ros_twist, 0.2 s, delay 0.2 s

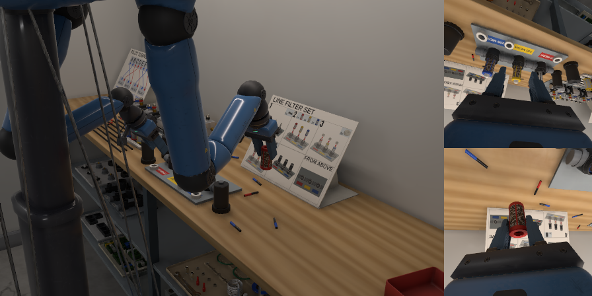R 534 -93 189, 42 7 -91, -16 99 1, 35. L 354 220 167, 57 0 -82, 0 100 0, 50. Base. Camera -497 -973 711, 65 68 -35, 72 -69 0

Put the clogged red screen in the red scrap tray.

right_twist: {linear: {x: -0.062, y: -0.279, z: -0.018}, angular: {x: 0.01, y: 0.01, z: -0.59}}
right_gripper: {position: 0.026}
left_twist: {linear: {x: 0.000, y: 0.000, z: 0.000}, angular: {x: 0.00, y: 0.00, z: 0.00}}
left_gripper: {position: 0.050}
cmd_vel: {linear: {x: 0.000, y: 0.000}, angular: {z: 0.00}}
